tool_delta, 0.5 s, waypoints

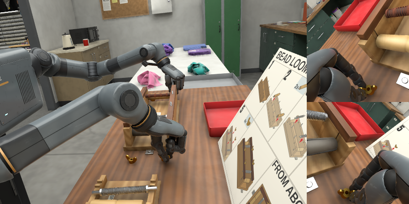R 6 347 535, 1 100 5, 92 -3 39, 0, tips 16 37 123, 24 50 125, 6 45 65, -14 43 58. L 64 345 1039, 0 100 -1, -80 0 60, 0, tips 17 -38 123, 24 -52 125, 6 -44 65, -13 -42 58. Camera 370, -4 34 94, 99 10 0

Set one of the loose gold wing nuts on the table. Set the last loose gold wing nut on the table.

R500500509500500500501t500499500i500502501m500500499r500500500 L500500509500500500500t500501500i500498500m500500499r500500500
